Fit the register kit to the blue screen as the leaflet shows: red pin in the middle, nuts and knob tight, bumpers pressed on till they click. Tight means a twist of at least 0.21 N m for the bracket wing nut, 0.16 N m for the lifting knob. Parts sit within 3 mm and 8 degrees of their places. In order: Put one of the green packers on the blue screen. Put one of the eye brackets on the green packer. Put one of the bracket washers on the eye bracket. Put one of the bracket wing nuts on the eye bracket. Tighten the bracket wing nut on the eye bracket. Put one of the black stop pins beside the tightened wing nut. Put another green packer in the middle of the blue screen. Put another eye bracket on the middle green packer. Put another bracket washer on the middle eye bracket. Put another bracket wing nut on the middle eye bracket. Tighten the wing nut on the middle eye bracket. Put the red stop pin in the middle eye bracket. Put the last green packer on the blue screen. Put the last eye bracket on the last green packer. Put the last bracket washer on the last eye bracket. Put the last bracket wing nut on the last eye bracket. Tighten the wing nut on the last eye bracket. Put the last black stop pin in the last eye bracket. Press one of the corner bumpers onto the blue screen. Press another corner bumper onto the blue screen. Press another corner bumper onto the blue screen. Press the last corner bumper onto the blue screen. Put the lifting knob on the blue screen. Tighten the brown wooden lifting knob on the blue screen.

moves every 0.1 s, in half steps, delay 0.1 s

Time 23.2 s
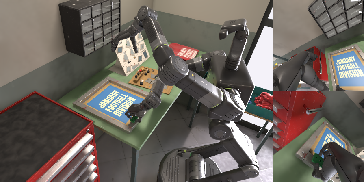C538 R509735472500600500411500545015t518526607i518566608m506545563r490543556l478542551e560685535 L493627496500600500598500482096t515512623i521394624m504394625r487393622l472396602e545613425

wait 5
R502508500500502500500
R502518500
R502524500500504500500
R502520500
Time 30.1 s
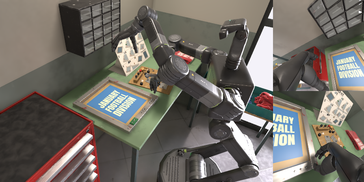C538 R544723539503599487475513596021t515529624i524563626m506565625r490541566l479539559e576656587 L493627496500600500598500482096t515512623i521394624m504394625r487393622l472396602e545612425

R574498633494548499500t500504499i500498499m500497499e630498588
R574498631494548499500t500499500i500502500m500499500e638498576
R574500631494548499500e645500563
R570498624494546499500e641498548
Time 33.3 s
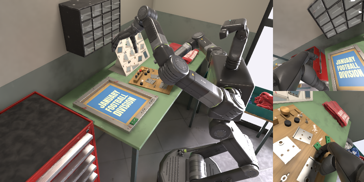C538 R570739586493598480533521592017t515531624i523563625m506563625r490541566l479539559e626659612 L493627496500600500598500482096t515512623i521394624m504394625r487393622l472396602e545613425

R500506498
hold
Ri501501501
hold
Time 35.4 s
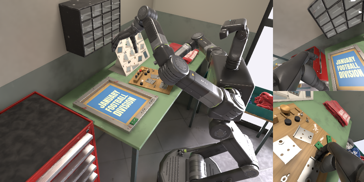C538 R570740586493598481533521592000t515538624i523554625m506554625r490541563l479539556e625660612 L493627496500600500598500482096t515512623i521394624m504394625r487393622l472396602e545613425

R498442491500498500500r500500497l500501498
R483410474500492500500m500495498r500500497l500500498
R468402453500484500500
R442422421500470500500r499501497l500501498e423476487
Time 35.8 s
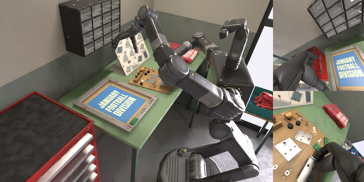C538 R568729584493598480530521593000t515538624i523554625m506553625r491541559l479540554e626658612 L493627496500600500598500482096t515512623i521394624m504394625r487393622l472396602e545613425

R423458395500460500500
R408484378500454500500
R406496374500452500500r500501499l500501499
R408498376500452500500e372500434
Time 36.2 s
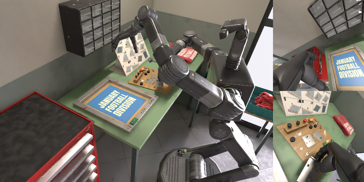C538 R553721564499598479505521598000t515538624i523554625m506553625r490541557l478541552e606655608 L493627496500600500598500482096t515512623i521394624m504394625r487393622l472396602e545613425

R410498377500452500500e380494426
R410496377498454502500e392494418
R410498375498454502500e401498412
R408496374500452502500e410500407
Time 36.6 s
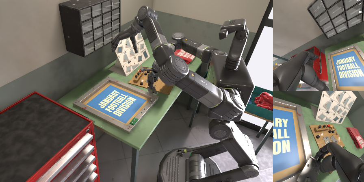C538 R536721541506598480475521594000t515538624i523554625m506553625r490542557l478542551e583654594 L493627496500600500598500482096t515512623i521394624m504394625r487393622l472396602e545613425

R408498374500452502500e417502400
R408498376500452502500e428502398
R408496376500454502500e437502394
R410498377500452502500e444504389
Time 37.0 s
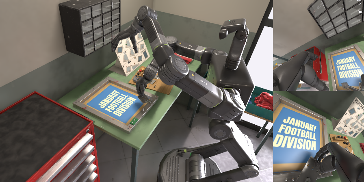C538 R518721517512598483446521582000t515538624i523554625m506553625r490542556l478542551e566654574 L493627496500600500598500482096t515512623i521394624m504394625r487393622l472396602e545612425

R411498379500454502500e454506389
R416496388498456502500e464508393
R422498397498460502500e473512397
R438504419500468502500e484514415
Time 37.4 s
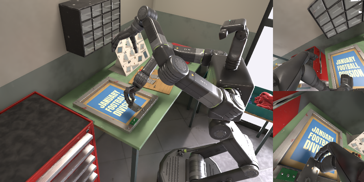C538 R501721494517598487424522562000t515538624i523554625m506553625r490542556l478542551e557655553 L493627496500600500598500482096t515512623i521394624m504394625r487393622l472396602e545612425

R453510440499476504500
R472522466500486502500
R485526485500492502500e500536478
R494518497e503532494
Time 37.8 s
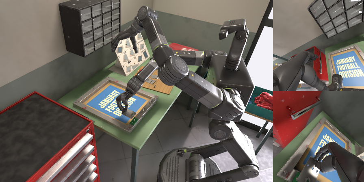C538 R493724483519598490416521550000t515538624i523554625m506553625r490542556l478542551e554658538 L493627496500600500598500482096t515512623i521394624m504394625r487393622l472396602e545613425

hold
R502498502
hold
hold
hold
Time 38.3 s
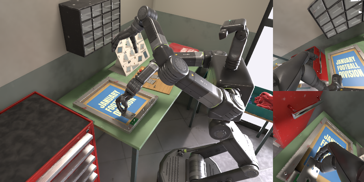C538 R493726483518598490416521549000t515538624i523554625m506553625r490542556l478542551e554662537 L493627496500600500598500482096t515512623i521394624m504394625r487393622l472396602e545612425

hold
R504498503
R503498505
hold
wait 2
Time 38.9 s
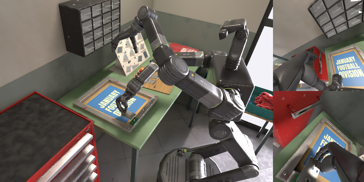C538 R493726483518598490416521549000t515538624i523554625m506553625r490542556l478542551e554662538 L493627496500600500598500482096t515512623i521394624m504394625r487393622l472396602e545613425

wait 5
R516498493498500502500
R527498485
R536498481499498504500
R534498482
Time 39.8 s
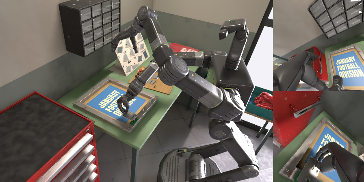C538 R496727481517598489415521549000t515538624i523554625m506553625r490542556l478542551e554662539 L493627496500600500598500482096t515512623i521394624m504394625r487393622l472396602e545613425

R532500484500496502500
R527502485
R523502488500498502500
R520504490t501510497i499494498r500501499
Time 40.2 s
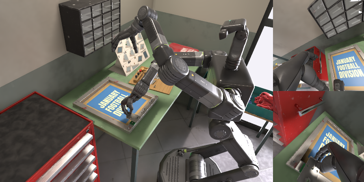C538 R501727478516598489414519547000t515538624i523554625m506553625r490542556l478542551e555663540 L493627496500600500598500482096t515512623i521394624m504394625r487393622l472396602e545613425

R516504493
R511504496
hold
hold
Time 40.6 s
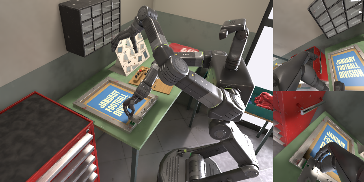C538 R503728477515598489414518547000t515538624i523553625m506553625r490543556l478542551e555663540 L493627496500600500598500482096t515512623i521394624m504394625r487393622l472396602e545613425

R502498500
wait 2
R502502500
R502504500
R502506500
R502506500
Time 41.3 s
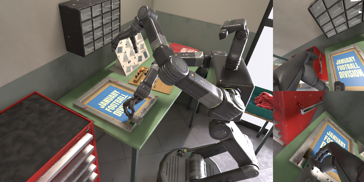C538 R503729477515598489414519547000t515538624i523553625m506553625r490543556l478542551e555664540 L493627496500600500598500482096t515512623i521394624m504394625r487393622l472396602e545613425

hold
hold
hold
hold
hold
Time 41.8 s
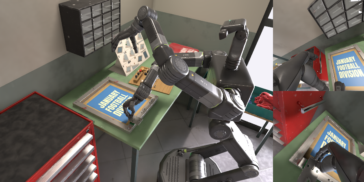C538 R503730477515598489414519547000t515538624i523553625m506553625r490543556l478542551e555665540 L493627496500600500598500482096t515512623i521394624m504394625r487393622l472396602e545613425

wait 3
R502506500500502500500e500498498
R502514500500504500500
R502516500
R502510500
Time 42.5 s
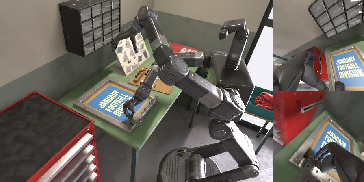C538 R503731477515598489414519548000t515538624i523553625m506553625r490543556l478542551e555665539 L493627496500600500598500482096t515512623i521394624m504394625r487393622l472396602e545613425

hold
hold
hold
hold
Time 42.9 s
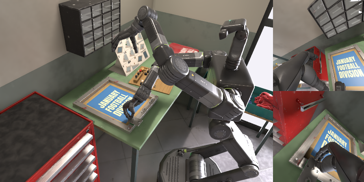C538 R503733477515598489415519549000t515538624i523553625m506553625r490543556l478542551e555665539 L493627496500600500598500482096t515512623i521394624m504394625r487393622l472396602e545613425

hold
hold
hold
Rt501509497i499496498m500496498
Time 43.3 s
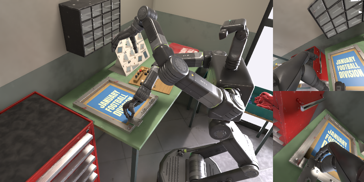C538 R503733477515598489415519549000t515538624i523553625m506553625r490543556l478542551e555666539 L493627496500600500598500482096t515512623i521394624m504394625r487393622l472396602e545613425

Rt500503499i500498499m500498499
R502498500t500499500i500501500m500501500
Rt500499500i500501500
Rt500498500i500502500m500502500
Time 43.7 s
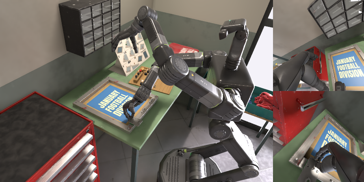C538 R503733477515598489415519549003t515537624i523554625m506554625r490543556l478542551e555666539 L493627496500600500598500482096t515512623i521394624m504394625r487393622l472396602e545613425

Rt500498500i500503500m500503500
Rt500496500i500504500m500504500
Rt500498500i500504500m500505500r500499501l500499501
Rt500498500i500503500r500499502
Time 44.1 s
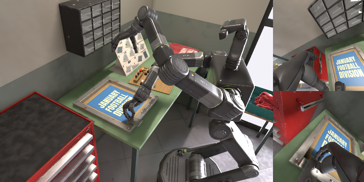C538 R503733477515598489415519549009t515534624i523558625m506558625r490543556l478542551e555666539 L493627496500600500598500482096t515512623i521394624m504394625r487393622l472396602e545613425

Rr500498506l500498503
Ri500502500m500501500r500499504l501498506
R502494500l500499504
R502492500r500498503l500500503
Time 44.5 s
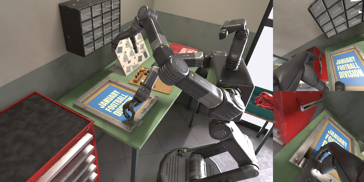C538 R503733477515598489415519549013t515533624i523561625m506561625r490541561l478540556e555666539 L493627496500600500598500482096t515512623i521394624m504394625r487393622l472396602e545613425

R502486500r500498503l500500502
R502480500i500500501r500499503
R502466500
R502454500r500501501l501500501
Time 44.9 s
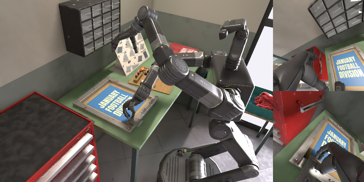C538 R503730477515598489415519549014t515533624i523561625m506561625r490539564l478540558e555665539 L493627496500600500598500482096t515512623i521394624m504394625r487393622l472396602e545613425

R502462500r500501501
Rr500501501
Rr500500501l500499501
hold
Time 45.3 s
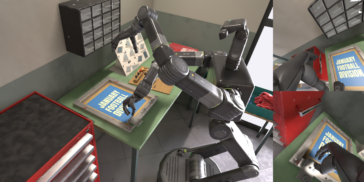C538 R503725477515598489415519549013t515533624i523561626m506561625r490540565l479539560e554662540 L493627496500600500598500482096t515512623i521394624m504394625r487393622l472396602e545613425

hold
Rt500499500i500502500
Rt500491502i500512502m500493494
Rt500475503i498528503m499483478
Rt500463500i495537499m499484463
Rt501465497i495531496m500491459
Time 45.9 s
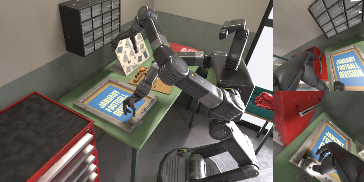C538 R503725477515598489415519549033t515517627i523581629m505548610r490540566l479539560e554662540 L493627496500600500598500482096t515512623i521394624m504394625r487393622l472396602e545613425

Ri494517495m501498475
Rt500489497m501499489
Rm501500495
hold
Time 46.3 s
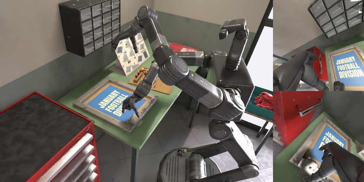C538 R503725477515598489415519549069t515489623i516602625m506542577r490540566l479539560e554662540 L493627496500600500598500482096t515512623i521394624m504394625r487393622l472396602e545613425

Rm500501498
R503498505500502502500t500508502i499498501
R512498525500506502500t500514502i499492501
R519498549502510502500t500515500i500489500e507492546
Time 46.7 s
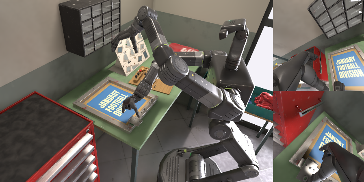C538 R503725477515598489415518549066t515491624i515601625m506543574r490540566l479539560e554662540 L493627496500600500598500482096t515512623i521394624m504394625r487393622l472396602e545613425

R531496581504514503500t500512496i500489497e513490572
R539496605503518505500t500510490i500491491e521488592
R547498623503520505500t500512484i500489484e530496606
R550498630505522505500t501510486i501490485e538492607
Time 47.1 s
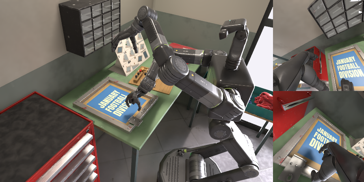C538 R509725493511599489420515558040t515509618i515585620m506543574r490540566l479539560e557660552 L493627496500600500598500482096t515512623i521394624m504394625r487393622l472396602e545612425

R552498632506524503500t501511491i501490491e546490607
R551498636506524503500t501510497i501490497
R551498634506524503500t501511499i501490499
R552498632507524503500i501495500
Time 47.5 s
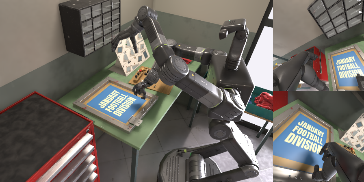C538 R518725519506599491429511570020t517522607i517571608m506543574r490540566l479539560e566659573 L493627496500600500598500482096t515512623i521394624m504394625r487393622l472396602e545613425

R552498632507524503500t500501500i500499500e573488587
R551498634508524502500t500499499i501494498m500500498r500501499l500501499
R549498634508524502500t500496500i500498500m500501500r500501500
R550498630508524502500t500502500m500500501
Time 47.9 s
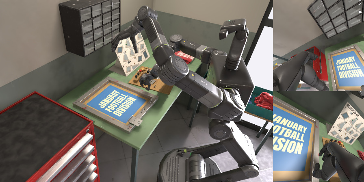C538 R528725545503600494441506581014t517526606i518565607m506543573r490540565l478539559e580657591 L493627496500600500598500482096t515512623i521394624m504394625r487393622l472396602e545613425

R549502626507524503500t501508498i501494498m500500499r500500499e592494563
R547506617506522503500t500501500i500500501m500500501r500500501l500499501e588494552
R537518595506518501500t500502499i500497499m500500499r499500500l501499500e566500535
R526532566504512501500t500498501i499503501m500500501r500500501l501500501
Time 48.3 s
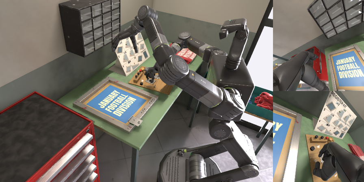C538 R537726569500600498454502589009t517529606i518563607m506543574r490540565l478539559e597657603 L493627496500600500598500482096t515512623i521394624m504394625r487393622l472396602e545612425

R515542536504508501500
R507540518
R504526503
hold
